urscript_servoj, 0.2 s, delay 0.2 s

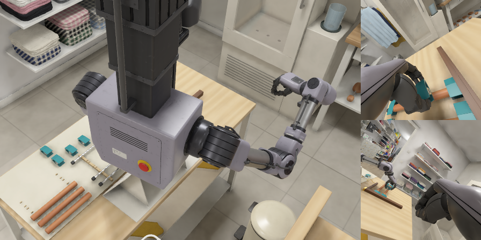R joints 39 27 88 87 -90 -49, 602 -250 1143, 17 47 -87, 30 81 50, 0, tips 13 40 124, 21 50 125, 5 49 125, -12 41 60, -27 39 55. L joints 14 -1 88 -4 -63 4, 576 269 880, 5 0 -100, -100 -7 -5, 46, tips 15 -15 124, 23 -77 125, 5 -76 125, -12 -42 57, -28 -39 52. Torso joints 533. Base. Camera -674 -429 2231, 62 29 -73, 47 -88 5
servoj([0.6846, 0.4745, 1.5342, 1.5141, -1.5701, -0.8514]) # right
rq_move(255) # right
set_thumb([0.013, 0.040, 0.124]) # right
set_index([0.021, 0.050, 0.125]) # right
set_middle([0.005, 0.049, 0.125]) # right
set_ring([-0.012, 0.041, 0.060]) # right
set_little([-0.027, 0.039, 0.055]) # right
servoj([0.2481, -0.0212, 1.5411, -0.0633, -1.0974, 0.0773]) # left
rq_move(132) # left
set_thumb([0.015, -0.015, 0.124]) # left
set_index([0.023, -0.077, 0.125]) # left
set_middle([0.005, -0.076, 0.125]) # left
set_ring([-0.012, -0.042, 0.057]) # left
set_little([-0.028, -0.039, 0.052]) # left
set_torso([0.533])
set_base([0.000, 0.000, 0.0000])

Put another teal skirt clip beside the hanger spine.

servoj([0.6831, 0.4758, 1.5357, 1.5161, -1.5701, -0.8503]) # right
set_thumb([0.013, 0.043, 0.123]) # right
set_index([0.021, 0.049, 0.124]) # right
set_middle([0.005, 0.048, 0.124]) # right
servoj([0.4625, -0.0507, 1.1926, 0.0882, -0.9752, -0.1837]) # left
rq_move(171) # left
set_thumb([0.016, -0.022, 0.124]) # left
set_index([0.023, -0.074, 0.125]) # left
set_middle([0.005, -0.072, 0.125]) # left
set_little([-0.027, -0.039, 0.053]) # left
set_base([0.000, 0.000, -0.0001])
